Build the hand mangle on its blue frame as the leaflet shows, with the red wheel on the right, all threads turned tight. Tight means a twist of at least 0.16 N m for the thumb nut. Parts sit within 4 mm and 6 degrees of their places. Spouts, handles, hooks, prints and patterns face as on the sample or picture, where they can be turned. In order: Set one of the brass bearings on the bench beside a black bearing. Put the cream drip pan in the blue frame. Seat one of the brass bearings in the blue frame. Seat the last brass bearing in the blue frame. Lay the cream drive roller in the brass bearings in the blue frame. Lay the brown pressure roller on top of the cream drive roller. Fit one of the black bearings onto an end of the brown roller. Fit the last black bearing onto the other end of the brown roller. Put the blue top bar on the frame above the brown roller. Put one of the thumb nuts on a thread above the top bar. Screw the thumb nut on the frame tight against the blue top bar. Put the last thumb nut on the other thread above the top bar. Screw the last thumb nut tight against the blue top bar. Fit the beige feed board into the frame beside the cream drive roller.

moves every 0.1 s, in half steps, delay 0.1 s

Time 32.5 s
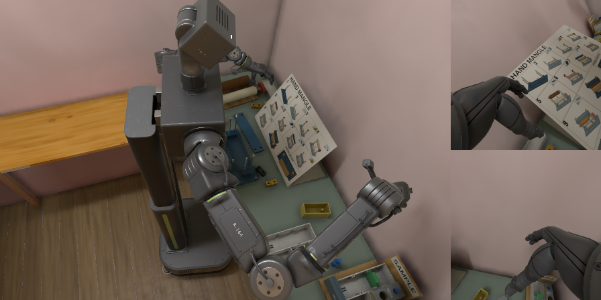C557 R610682337505590543600492505081t513489603i520589604m505590605r491534556l482532550e528676278 L550747505537592484410539517066t513500605i520421605m505422605r492467555l482467550e443712498

L546532620508460527500
L549556601507460529500
L553576583505460530500
L557598564502462529500
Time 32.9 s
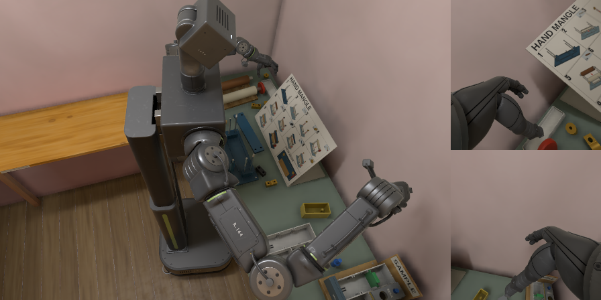C557 R610682337505590543600492505081t513489603i520589604m505590605r491534556l482532550e528676278 L558752527525597495403524497066t513500605i520421605m505422605r492467555l482467550e454709507

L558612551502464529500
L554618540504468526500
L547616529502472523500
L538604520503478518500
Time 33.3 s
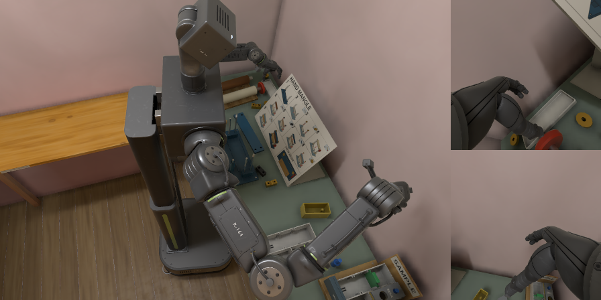C557 R610682337505590543600492505081t513489603i520589604m505590605r491534556l482532550e528676278 L566769537509600499403509478066t513500605i520421605m505422605r492467555l482467550e471713508

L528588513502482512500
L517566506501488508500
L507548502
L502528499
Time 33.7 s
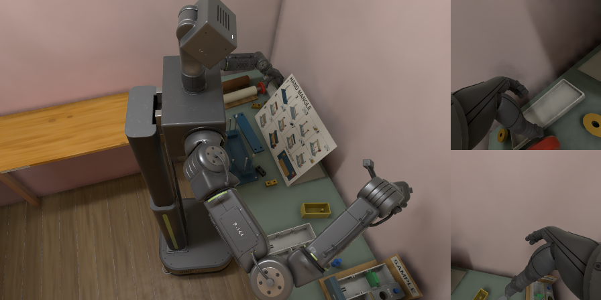C557 R610682337505590543600492505081t513489603i520589604m505590605r491534556l482532550e527676278 L571783539502600500405501468066t513500605i520421605m505422605r492467555l482467550e483719504

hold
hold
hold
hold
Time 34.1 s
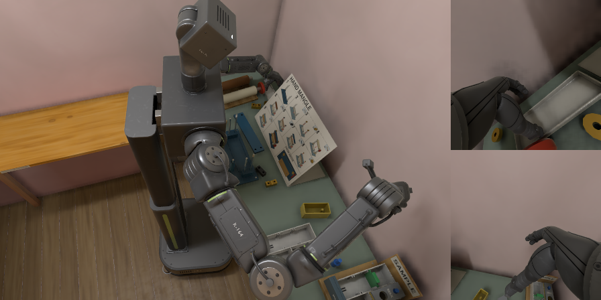C557 R610682337505590543600492505081t513489603i520589604m505590605r491534556l482532550e527676278 L572788540500600500406500466066t513500605i520421605m505422605r492467555l482467550e486720502

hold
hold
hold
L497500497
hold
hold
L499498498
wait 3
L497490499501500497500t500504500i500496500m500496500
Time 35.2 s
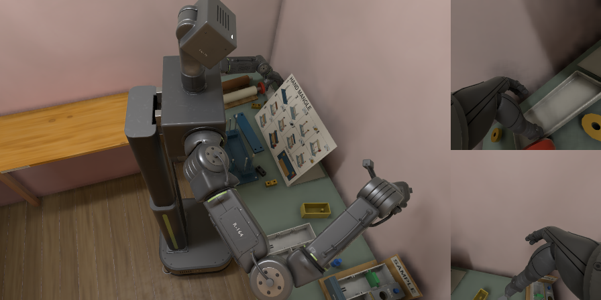C557 R610682337505590543600492505081t513489603i520589604m505590605r491534556l482532550e527676278 L572788539500600500406500466066t513500605i520421605m505422605r492467555l482467550e486720502

L496480495504500494500t500507500i500493500m500493500
L495464493506500487500
L494448489506500483500
L492440486507500480500
